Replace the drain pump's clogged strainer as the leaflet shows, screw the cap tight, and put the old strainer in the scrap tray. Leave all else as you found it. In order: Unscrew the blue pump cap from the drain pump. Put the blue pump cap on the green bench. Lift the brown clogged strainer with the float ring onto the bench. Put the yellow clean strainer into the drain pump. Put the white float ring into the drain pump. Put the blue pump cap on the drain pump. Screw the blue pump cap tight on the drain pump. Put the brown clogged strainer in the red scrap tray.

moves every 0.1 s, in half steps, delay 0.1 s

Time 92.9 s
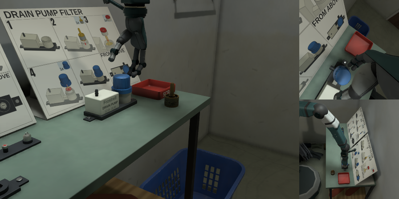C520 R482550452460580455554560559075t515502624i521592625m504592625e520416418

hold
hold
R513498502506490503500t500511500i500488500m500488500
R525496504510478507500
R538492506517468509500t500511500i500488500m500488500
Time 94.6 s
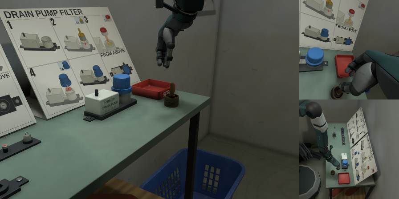C520 R514549451493599491466506594030t515524624i521569625m504570625e534409426

R524526488523480492500
R513516496513490496500
R504506499
hold
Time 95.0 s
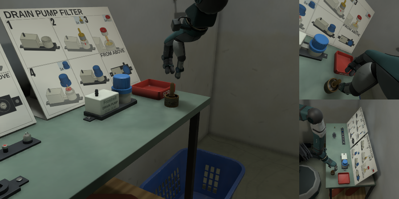C520 R518553450497600504455495589031t515524624i521570625m504570625e534414427

R500500500500500500500
R500502500t500506500i500496500m500495500
R499514501
R499528501t500505500i500496500m500495500
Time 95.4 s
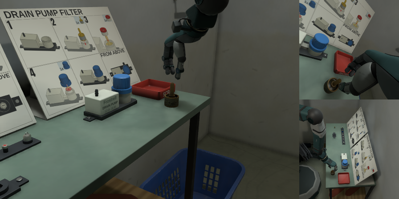C520 R518554450497600504455495589024t515528625i521567625m504566625e534415427

R499536501t500504500i500496500m500496500
R500538500t500501500i500499500m500499500
R500536500t500505498i500497499m500498499
R500532500t500502500i500499500
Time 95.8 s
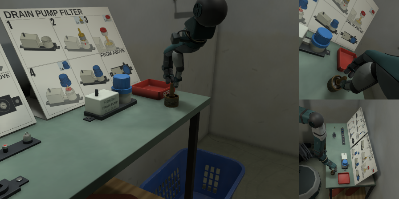C520 R518562450497600504455495589017t516531624i521564625m504563625e533423428

R500520500t500505499i500497500m500498500
Rt500505499i500497500m500498500
Rt499498500i500501500m500501500
Ri500501500m500501500
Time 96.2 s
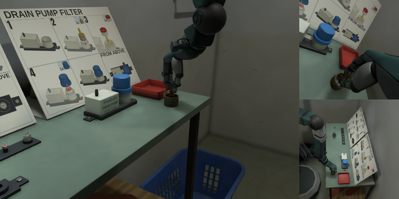C520 R518565450497600504455495589011t516536623i521561625m504561625e533425428

Rt499501501i500497500m500496500
Rt500502501m500496501
Rt500504500m500496500
Rt500505500i500496500m500495500
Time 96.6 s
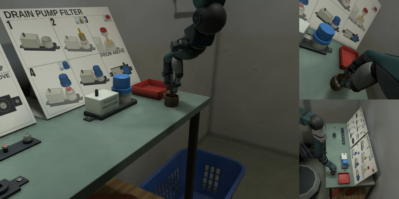C520 R518565450497600504455495589009t515535624i521559625m504558625e533425428

Rt501500500i500501500m500495500
Rt500499500m500495500
Rt500503499i500498499m500500499
Rt500508498i500495499m500500499
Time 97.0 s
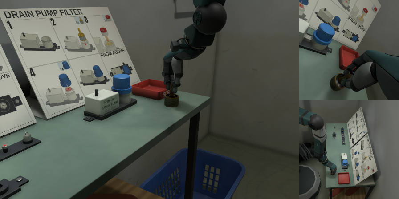C520 R518565450497600504455495589006t515535625i521559625m504554625e533425428

R500496500t500506498i500496499
R500474500i500496499m500498499
R500452500t501505499
R498436507
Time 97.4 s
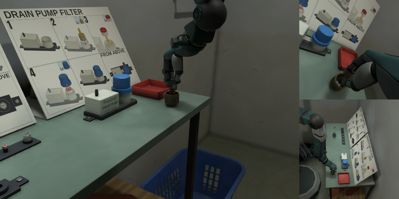C520 R518560451497600505455495589004t515537624i521558625m504554625e534420428

R494434517i499495499
R482452542
R469476567t501506498
R460492584
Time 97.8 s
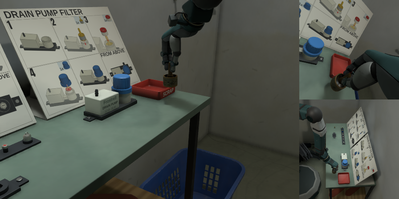C520 R514550458498600505455495589004t515537624i521558626m504553624e535411427

R460500589t502507498
R463508584i500494498
R468518571
R480542546t501507498
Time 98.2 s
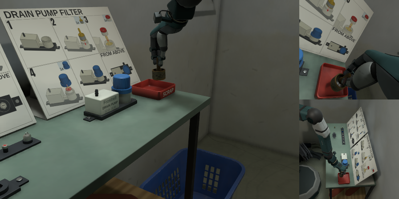C520 R506552475498600504455495589003t515538624i521558626m504553624e534416428

R491562522
R498560507
R500542500
R501522499
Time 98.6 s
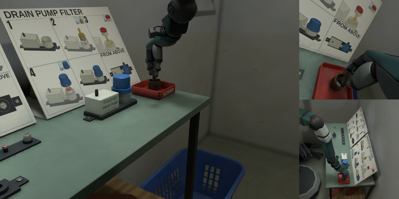C520 R505563478498600504455495589003t515538624i521558626m504553624e534427429

hold
hold
R500500500500500500500
Rt501506498i499495498
Rt500502499i500498499m500499500
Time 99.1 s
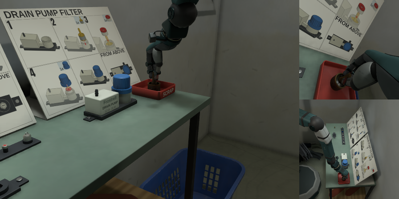C520 R505564478498600505455495589003t515538624i521558625m504553624e534428429

R500498500t500499500i500501500m500501500
R500496500t500497500i500503500m500504500
R500494500t500495500i500505500m500506500
R500480500t500483500i500517500m500519501
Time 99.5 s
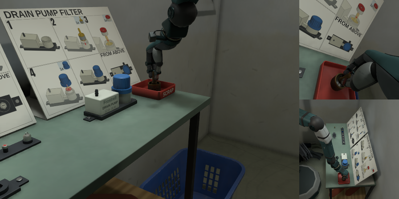C520 R505563478498600505455495589010t515534624i521561625m504557624e534428429

R501462499t500479500i500520500m500522501
R503436497i500514500m500518500
R504418493
R512418475
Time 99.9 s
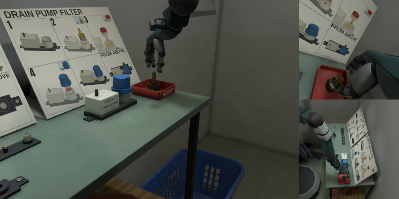C520 R505551478498600505455495589050t515515624i522580626m504579625e535416428

R521428458
R523448454
R520466462
R512484478
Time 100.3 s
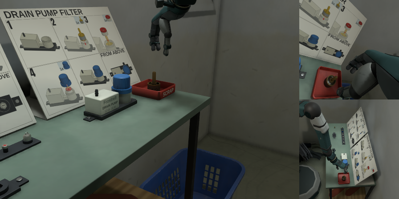C520 R510539469498600505455494589052t515513624i522580626m504580625e536403425

hold
hold
hold
hold
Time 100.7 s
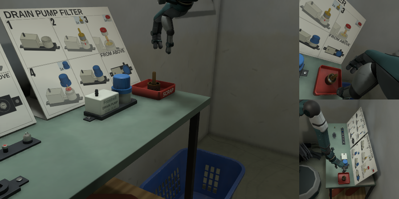C520 R510539468498600505455495589052t515513624i522580626m504580625e536402425

hold
hold
hold
hold
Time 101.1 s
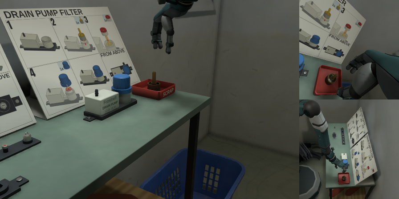C520 R510539468498600505455495589052t515513624i522580626m504580625e536402425

hold
hold
hold
hold
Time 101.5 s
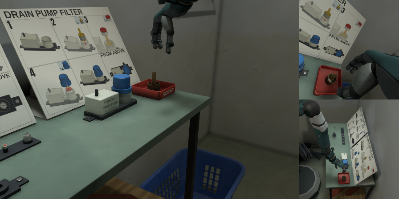C520 R510539468498600505455495589052t515513624i522580626m504580625e536402425

done
